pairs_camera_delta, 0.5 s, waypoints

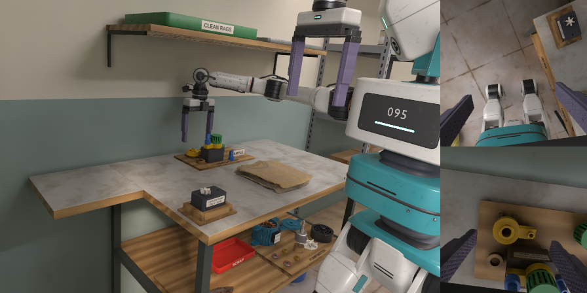R -99 -37 1329, -10 96 27, 75 -11 66, 114. L 199 -110 669, -9 96 27, -46 -29 84, 128. Base. Camera 431, 9 -96 -27

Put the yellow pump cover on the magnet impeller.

R: position x=-5 y=+52 z=+17 rotation rx=-2.9 ry=-1.2 rz=+1.8 | L: position x=+0 y=+0 z=+0 | base forward=+0 left=+0 turn_left=+0.0
